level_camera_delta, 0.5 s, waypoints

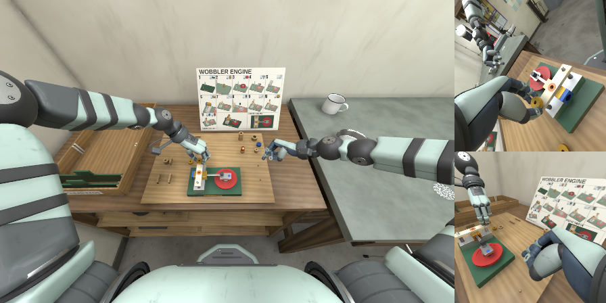R 137 455 314, -67 69 -26, -35 0 94, 0, tips 18 37 68, 14 41 105, 5 37 62, -9 34 56. L -107 480 322, 0 100 -1, -99 0 17, 16, tips 11 -25 104, 20 -55 106, 4 -52 104, -8 -34 48. Base. Head 0 53. Camera 595, 0 80 60, 100 0 0

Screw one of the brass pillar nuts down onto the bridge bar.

R500500499500500500500t500500500i500500500m500500500r500500500 L501501498500629501485t502488497i499508498m501504498r500499499 B500500500
